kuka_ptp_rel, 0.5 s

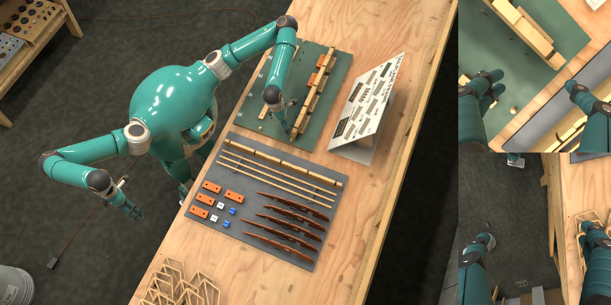R joints 101 131 -57 118 125 -111 10, 225 -455 236, 4 2 -100, 98 18 4, 126, tips 0 -75 146, 12 74 147, -12 74 147. L joints 132 82 -104 127 -77 86 35, 386 266 112, 13 22 -97, 86 -52 0, 87, tips 0 53 146, 12 -51 147, -12 -51 147. Torso joints 466. Base. Camera 930 -514 1681, -35 29 -89, 72 69 -6

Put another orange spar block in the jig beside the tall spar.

R: PTP_REL {A1 0.04, A2 0.08, A3 -0.01, A4 -0.02, A5 0.01, A6 -0.01, A7 -0.08}
L: PTP_REL {A1 0.49, A2 -24.62, A3 2.50, A4 -14.78, A5 9.08, A6 -0.05, A7 24.00}
L: GRIP(87.9)
